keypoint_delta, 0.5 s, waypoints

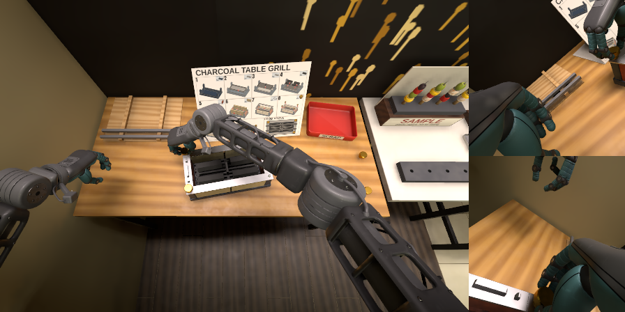R -177 691 326, -3 100 0, -100 -3 8, 21, tips 14 28 124, 24 63 125, 6 64 125, -10 43 56. L -408 631 221, 0 100 0, -17 0 -99, 24, tips 15 -27 124, 24 -67 125, 6 -66 125, -10 -40 66. Base. Head 1 66. Camera 824, 0 91 40, 100 0 0

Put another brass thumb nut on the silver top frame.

R500500501520500498483499501t500491500i500511500m500510500r500498504 L500500500t500499500m500500500r500500500 B500500500 E500500
